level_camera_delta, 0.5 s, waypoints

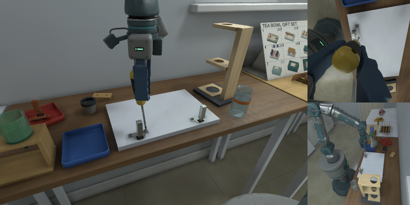R -25 213 398, 0 100 0, 5 0 100, 30. Base. Camera 378, 0 53 85, 100 -1 0

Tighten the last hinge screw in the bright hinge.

R502500498500371500491 B500500500
